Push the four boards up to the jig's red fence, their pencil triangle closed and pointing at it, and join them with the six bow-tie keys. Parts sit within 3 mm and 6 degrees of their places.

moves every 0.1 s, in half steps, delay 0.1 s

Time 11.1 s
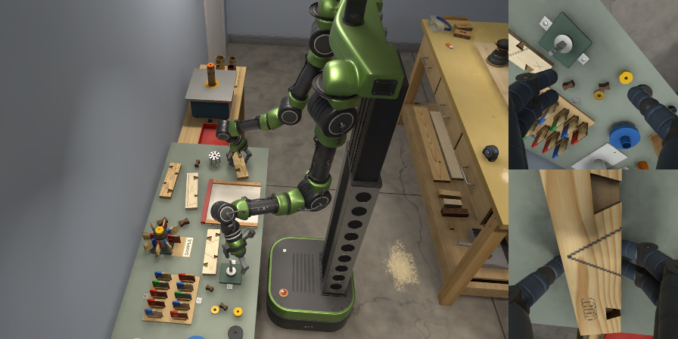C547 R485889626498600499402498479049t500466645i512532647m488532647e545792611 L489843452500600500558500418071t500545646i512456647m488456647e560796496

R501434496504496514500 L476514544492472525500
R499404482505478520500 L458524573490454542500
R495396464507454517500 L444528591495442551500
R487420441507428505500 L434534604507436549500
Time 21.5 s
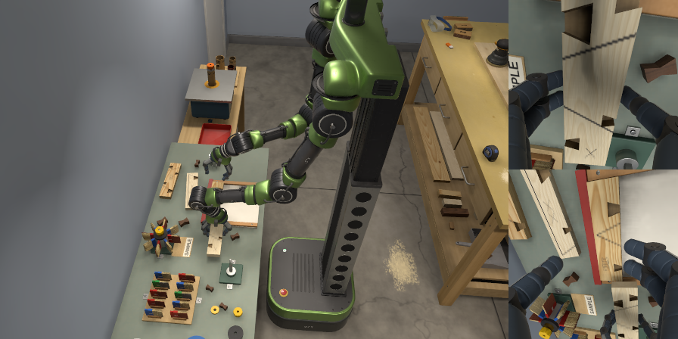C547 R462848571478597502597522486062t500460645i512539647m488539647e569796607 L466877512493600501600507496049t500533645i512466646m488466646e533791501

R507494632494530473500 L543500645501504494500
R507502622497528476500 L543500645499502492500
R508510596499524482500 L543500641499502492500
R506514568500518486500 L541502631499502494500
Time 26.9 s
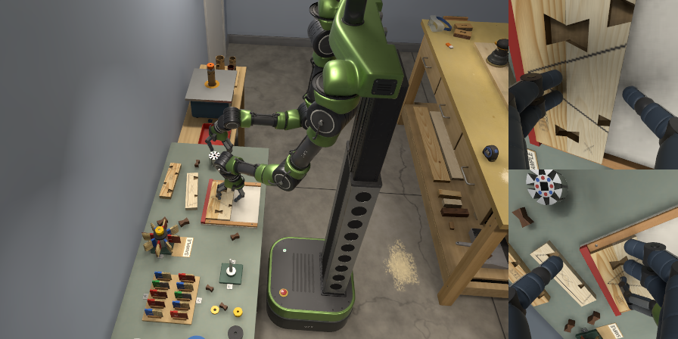C547 R464848603500600500592500461062t500460645i512539647m488539647e566796607 L475883562472596502596528493062t500540645i512461646m488461646e538791515

hold
hold
L504500497
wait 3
R498472498t500496501i500504500m500504500 L502466500
R490446497500498500500m500505500 L502432500
R456428492500494500500t500496500i500504500 L502390500500500502500
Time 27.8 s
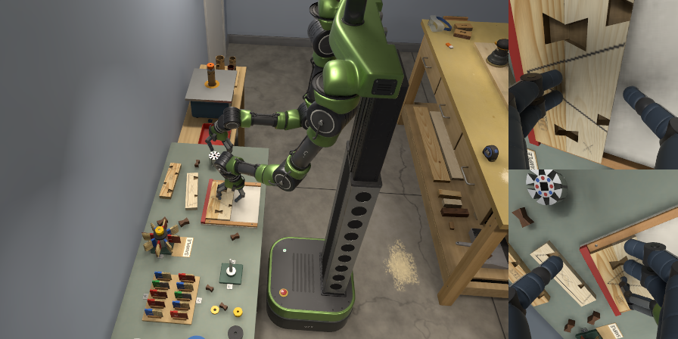C547 R464847603500600500592500461063t500459645i512539647m488539647e566796607 L475882562472596502596528493062t500540645i512461646m488461646e539791515

R423432487500490498500 L504366497505500505500
R391452483500486498500 L504350497515502520500
R372472482500482498500 L505348493525502533500
R364488481500482500500 L511350480529492532500
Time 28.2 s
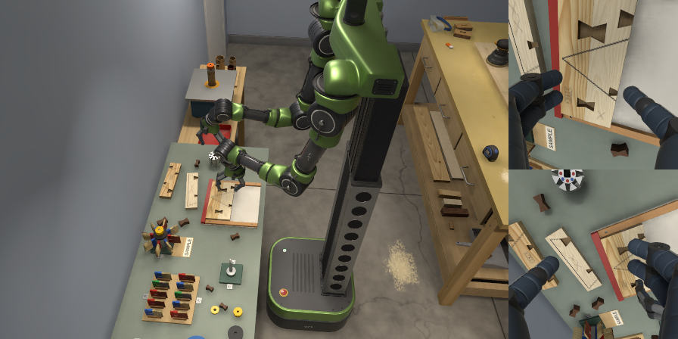C547 R453836601501600500594499466070t500456645i512543647m488543647e553794605 L475861562468595506594532494062t500540645i512461646m488461646e546793510

R364494481500482500500 L519356461529478522500
R366498481500482500500 L530384425533452503500
R366498481500482500500 L539420395536430487500
R372500482500482500500 L547458374534412473500
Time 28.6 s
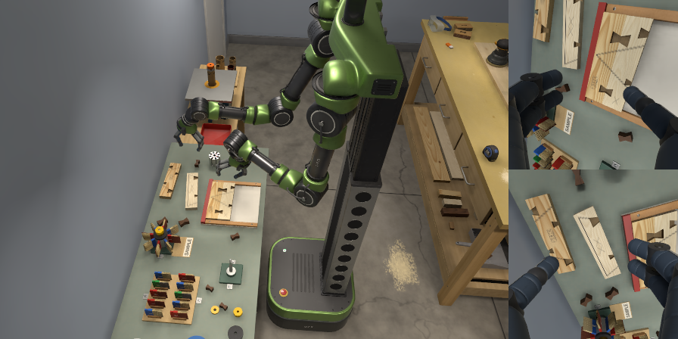C547 R428835598502600500597498477071t500455645i512543647m488543647e530787603 L477836556454587517589545511062t500540645i512461646m488461646e559796499

R382502483500484502500 L548482368531406463500
R407510487500486502500 L545496374524408456500
R434514491498490502500 L540502385518414455500
R465514497 L532508413508432460500
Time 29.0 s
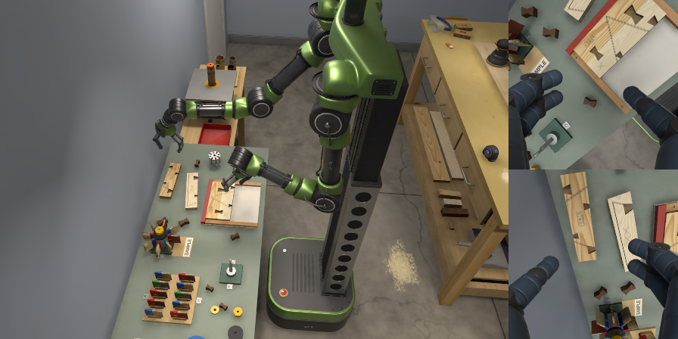C547 R407835595503600500599497487071t500455645i512543647m488543647e509773601 L485831534464592512574521564062t500540645i512461646m488461646e574795494

L524514440504452469500
L514512470499474482500
L508506487
hold
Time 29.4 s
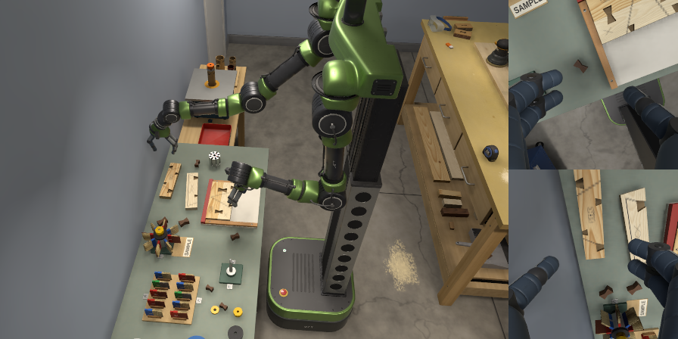C547 R402837595503600500599497489071t500455645i512543647m488543647e504768601 L490833521480598507552504586062t500540645i512461646m488461646e576795496

hold
hold
L502500500
R504504499e496502499 L502506500e498506500
R504516501e496514499 L502518500e498518500
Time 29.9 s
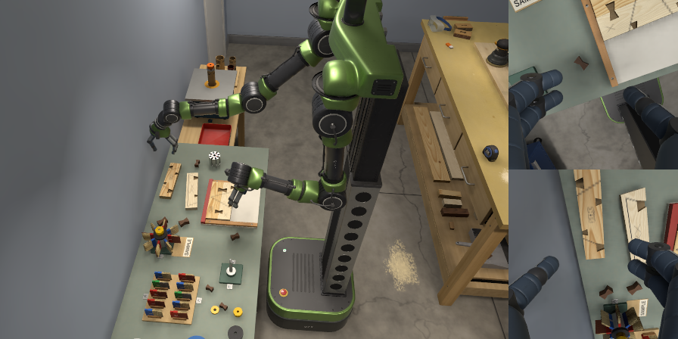C547 R402837595502600500599498489071t500455645i512543647m488543647e504768601 L490833521481598506551505586062t500540645i512461646m488461646e576795496

R504530501e496530501 L502532500e496534501
R502544502e496540501 L502546500e498546500
R502556500e494544499 L502556500e498550500
R502558500e494544499 L502558502e500550500
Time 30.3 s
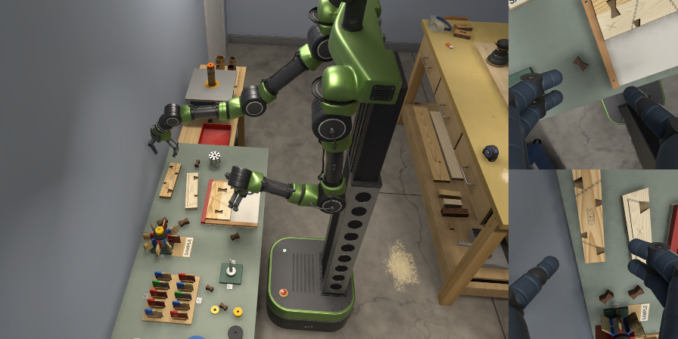C547 R402843595502600500599498489071t500455645i512543647m488543647e504773601 L490839520481598506551505586062t500540645i512461646m488461646e576800496

R502554500e494544499 L502554502e498550500
R502548500e496546499 L502550502e498550500
R502548500e496546499 L502550500e498550500
R504546499e496546501 L502548500e496550501
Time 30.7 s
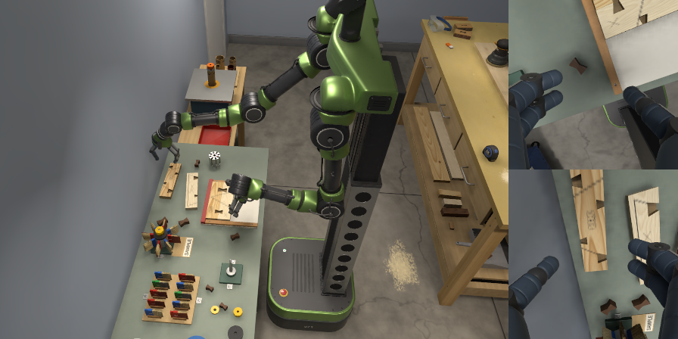C547 R402854595502600500599498489071t500455645i512543647m488543647e504781601 L490849521481598506551505586062t500540645i512461646m488461646e577808496

R502548502e496546501 L502548500e498550500
R502548502e496546501 L502548500e498550500
R502548502e496546501 L502548500e498550500
R502546500e496546499 L502548500e498550500
